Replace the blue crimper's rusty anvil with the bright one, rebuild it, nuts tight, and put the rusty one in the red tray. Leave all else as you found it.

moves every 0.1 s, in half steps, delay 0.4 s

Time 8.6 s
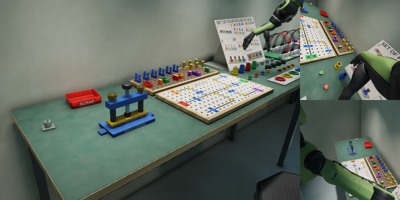C525 R641564565500600500405500530096t515488623i521606624m504606625r487607622e711463581

hold
Rm500498500
Ri498500500m500481499r500489501
Ri496500500m500456485r500458494
Ri495500500m502444462r502436467
Ri496500500m502457456r503447447
Rm502480467r502475456
Rr501495477
Rm500498493r500499493
Rm500500495r500500495
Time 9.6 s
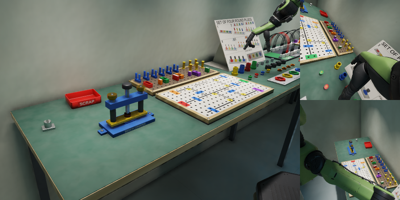C525 R641564565500600500405500530077t515488623i517605624m505554601r488552605e711463581

R499498501501504501500r500501496
R499494504505508507500
R500492506506514511500
R500490506507520514500
R496488507507522514500
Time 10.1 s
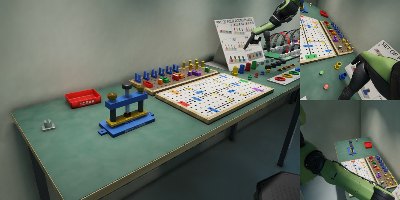C525 R641564565500600500405500530072t515488623i515605624m506543575r490539568e711463581

R493488507508524512500
R492490506506524511500
R489490506506524511500
R485488505505526510500
R482488505505526507500
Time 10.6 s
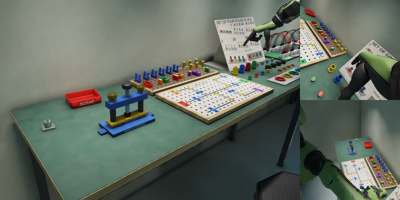C525 R640562567490599507412488545072t515488623i515605624m506544574r490540566e724475577

R479488506503526505500
R473488506502526504500
R468486506500526503500
R465484506497524500500
R463482505496524499500
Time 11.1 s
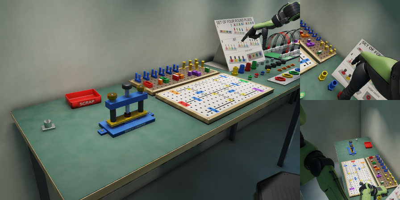C525 R637559569484598515426478564072t515488623i515605624m506544574r490540566e734499565

R462482507493524496500
R461480505491522495500
R458476503490520494500
R458474503487520491500
R459472501485518490500
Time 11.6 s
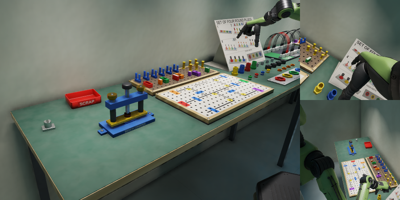C525 R628555570487598516444480580072t515488623i515605624m506544574r490540566e724523551

R463472499487514491500
R470476498488510492500
R481484497491506495500
R494492498
hold
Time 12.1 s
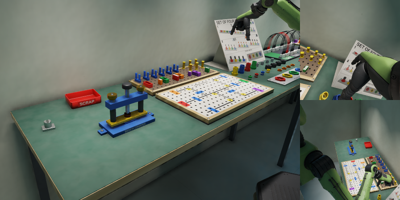C525 R617548570497600505458494591072t515488623i515605624m506544574r490540566e698534543

hold
hold
B500500502
B500500509
B500500518
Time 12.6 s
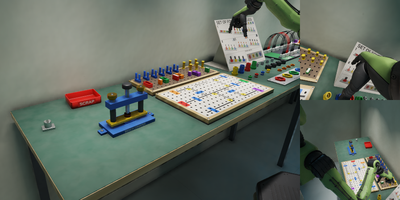C525 R614546570500600500462500592072t515488623i515605624m506544574r490540566e688534542

B500500527
R499500499 B500500535
B500500543
R499498499 B500500550
R499498499 B500500557
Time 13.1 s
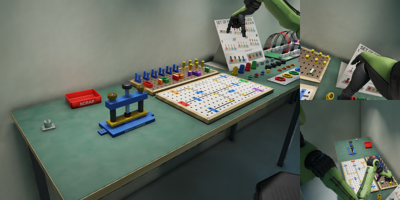C525 R610546567500600500458500591072t515488623i515605624m506544574r490540566e686534542

B500500563
R499500499 B500500568
B500500573
B500500576
B500500579
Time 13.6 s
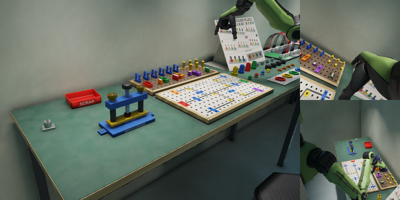C525 R590545548500600500442500582072t515488623i515605624m506544574r490540566e670534538

B500500581
B500500582
B500500582
B500500581
B500500579
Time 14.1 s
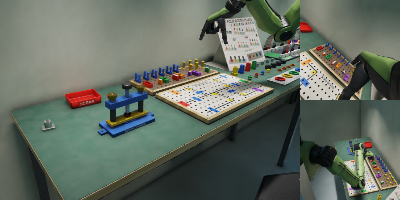C525 R567546513500600500422500562072t515488623i515605624m506544574r490540566e647534526

B500500576
B500500572
B500500567
B500500562
B500500556
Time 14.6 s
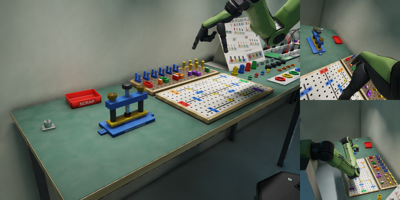C525 R555546469500600500406500535072t515488623i515605624m506544574r490540566e627534506

B500500549
B500500541
B500500534
B500500525
R501500501 B500500516
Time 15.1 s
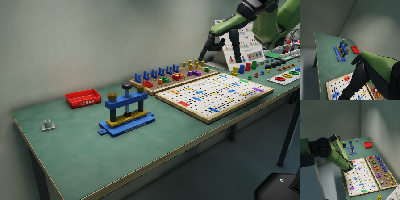C525 R555545434500600500401500512072t515488623i515605624m506544574r490540566e616534486

R500500503 B500500508
B502500502
B507500499
B513500499
B519500499
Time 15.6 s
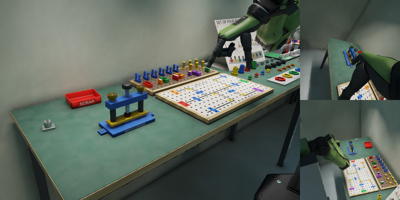C525 R557545420500600500400500502072t515488623i515605624m506544574r490540566e612534477

B525500499
B530500499
B536500499
B541500499
B546500499
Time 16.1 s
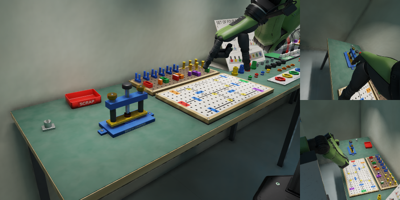C525 R553545415500600500400500502072t515488623i515605624m506544574r490540566e609534473

B551500499
B555500499
B559500499
B562500498
B565500498
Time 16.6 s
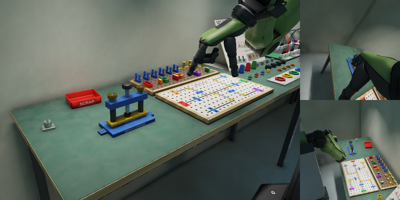C525 R539545399500600500400500503072t515488623i515605624m506544574r490540566e596534458

B568500498
B570500498
B571500498
B572500498
B573500498
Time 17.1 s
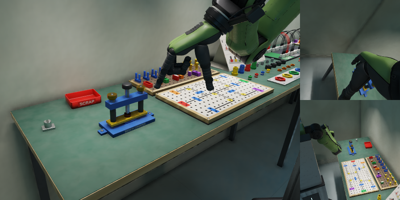C525 R516545375500600500400500503072t515488623i515605624m506544574r490540566e574534434

B574500498
B573500498
B572500498
B570500498
B569500498
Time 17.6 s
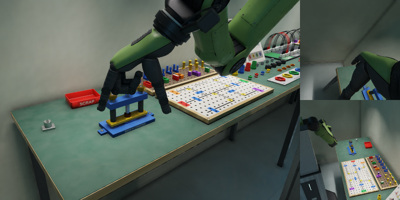C525 R490545346500600500400500504072t515488623i515605624m506544574r490540566e548534405

B565500499
B563500499
B560500499
B556500498
B552500498
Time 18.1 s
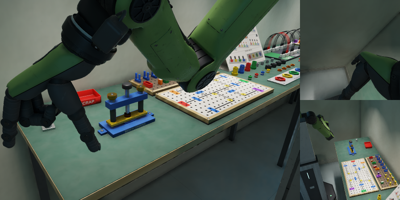C525 R463546318500600500400500504072t515488623i515605624m506544574r490540566e522534376

B547500499
B543500499
B537500499
B532500499
B526500500
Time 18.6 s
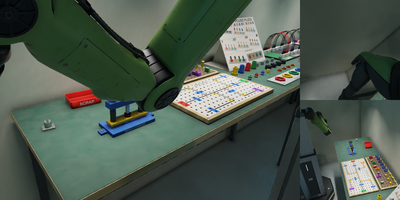C525 R442546296500600500400500505072t515488623i515605624m506544574r490540566e500534353

B520500500
B514500500
B509500500
B504500499
B500500495
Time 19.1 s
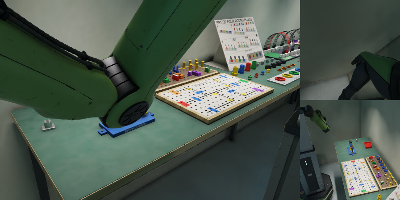C525 R430546283500600500400500505072t515488623i515605624m506544574r490540566e487534339

B499500487
B500500477
B500500468
R499502501500502500500 B500500460
B500500453
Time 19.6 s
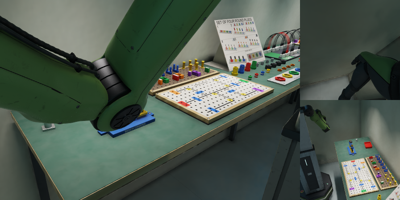C525 R427546283500600500400500506072t515488623i515605624m506544574r490540566e485534337

B500500446
B500500439
B500500433
B500500429
B500500425
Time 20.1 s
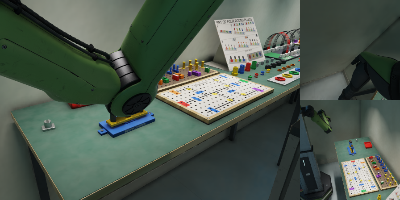C525 R425546304500600500402500521072t515488623i515605624m506544574r490540566e489534348

R501498501 B500500422
B500500420
B500500419
B500500418
B500500418
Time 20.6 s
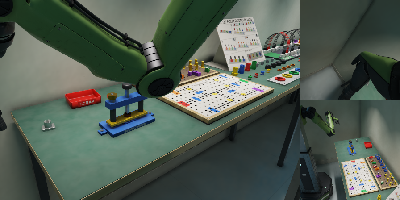C525 R429546343500600500411500546072t515488623i515605624m506544574r490540566e502534368

B500500420
B500500424
B500500427
B500500431
B500500436
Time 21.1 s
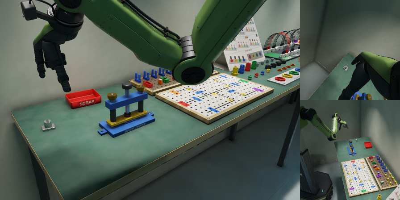C525 R447546385500600500430500571072t515488623i515605624m506544574r490540566e523534387

R500500500 B500500443
B500500450
R499500499 B500500457
B500500464
B500500473
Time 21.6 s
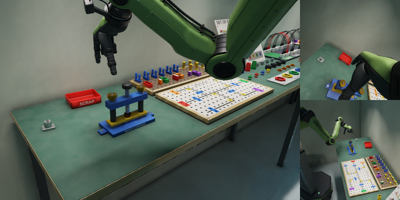C525 R471546415500600500451500587072t515488623i515605624m506544574r490540566e546534397

B500500482
B500500490
R499500499
hold
hold
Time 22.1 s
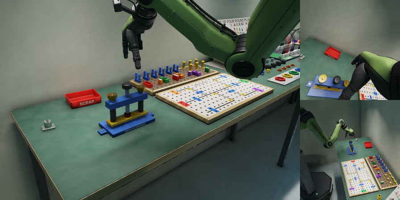C525 R487546428500600500463500593072t515488623i515605624m506544574r490540566e560534400

hold
R499502499500498500500t500504501i500491501
Rt500512501i500483501
R496504499500498500500t500511501i500484501
R493506499500496500500t500513500i500487500
R493506499500496500500t500512500i500488500
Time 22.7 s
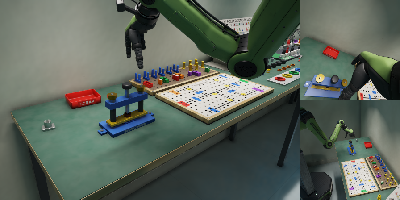C525 R488546429500600500464500593072t515488623i515605624m506544574r490540566e561534400

R494504498500496500500t500513500i500494500
R494504498500496500500t500512500i500495500
R493504499500496500500t500507500i500493500r500500499
R493504499500496500500t501523497i502474495m500500498r500500497
R494506498500496500500t500499500i500498500m501500500r501500500
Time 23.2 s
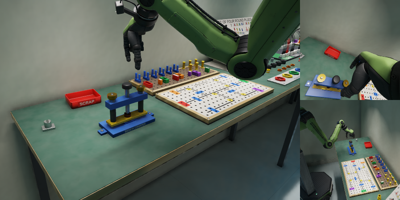C525 R487547429500600500462500592045t515504624i515584625m506544574r490540566e561535399

R494506498500496500500t500498500i499506500m500500501r500500501
R494506498500496500500i498514502
R493504499500496500500i499506501
R493504499500496500500
R494504498
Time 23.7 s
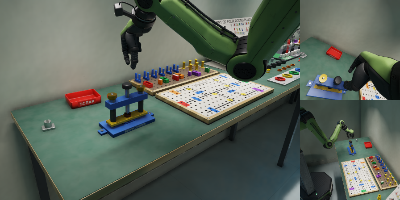C525 R485548428500600500458500591014t516525623i517564623m506543573r490540564e560535398

R496502499500498500500
hold
R499500499
hold
hold
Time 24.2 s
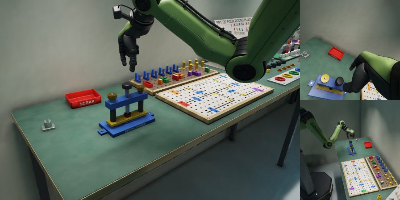C525 R483550428500600500455500589030t515516624i515578626m506543575r490540566e560536397

R500502500
R500510500e501510501
R500524500e500524500
R500532500e500532500
R500526500e500528500
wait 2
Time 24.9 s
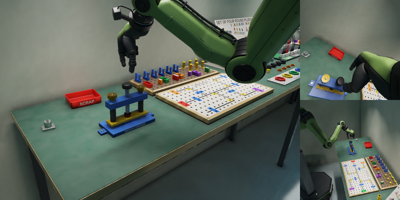C525 R483551428500600500455500589030t515516624i515578626m506543575r490540566e560537397

hold
hold
hold
R498520496500494500500t500505500i500494500
R497538492500490500500
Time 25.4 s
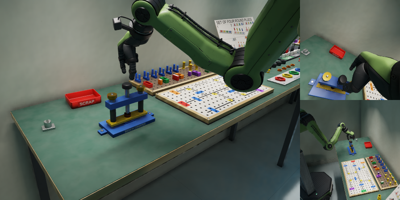C525 R483556428500600500455500589030t515516624i515578626m506543575r490540566e559542397

R497542495500492500500t500505500i500494500
R499534499500494500500t500504500i500494500
R499522499t500504500i500494500
Ri500494499
Rt500504500i500493499
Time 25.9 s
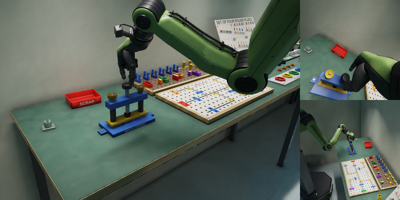C525 R483561427500600500451500587024t515519624i515574626m506543574r490540566e561543395

Ri500494500
Rt500504500i500501500
Rt500503499i501497499
Rt500508498i501492497m500500498r500500498
R501498499t501512497i502485496m500500497r500500497
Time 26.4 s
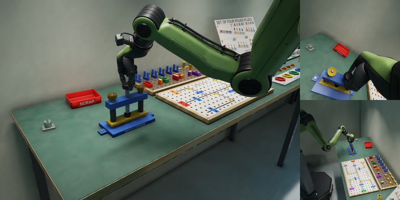C525 R482565427500600500449500586016t515524624i515567625m506543574r490540566e563544394

R500494500t501513497
R500486500t501513497m500500497r500500497
R500474497500504500500t501514497m500500497r500500497
R500464497500506500500m500500497
R499448499500506500500m500500497r500500497
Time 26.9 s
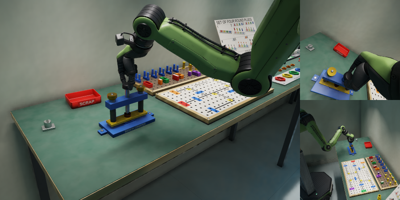C525 R482565427500600500449500586014t515525624i515565625m506544572r490540564e563544394

R499436499500508500500
R498440496i502487496m500500497r500501497
R498454490500500500500
R494476473500490500500m500500497r500501498
R489496458500478500500
